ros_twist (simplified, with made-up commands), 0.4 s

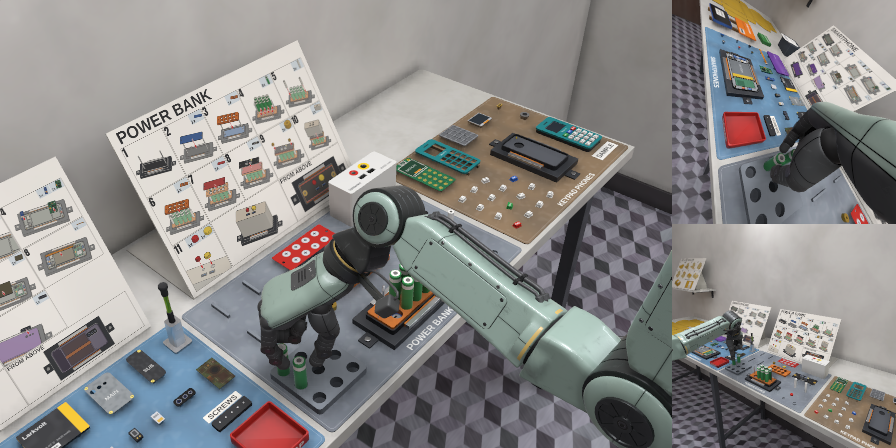R 503 155 892, 0 0 -100, 58 82 0, 13, tips 19 33 149, 21 79 151, 8 52 90, -13 48 80. Base. Camera -53 497 1665, 62 -46 -64, -62 -79 -3

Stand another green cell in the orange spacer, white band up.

twist: {linear: {x: 0.000, y: 0.000, z: 0.000}, angular: {x: 0.00, y: 0.00, z: 0.00}}
gripper: {position: 0.004}
thumb: {thumb_x: 0.000, thumb_y: 0.014, thumb_z: 0.000}
index: {index_x: 0.002, index_y: -0.021, index_z: 0.000}
middle: {middle_x: 0.000, middle_y: 0.000, middle_z: 0.000}
ring: {ring_x: 0.000, ring_y: 0.000, ring_z: 0.000}
cmd_vel: {linear: {x: 0.000, y: 0.000}, angular: {z: 0.000}}
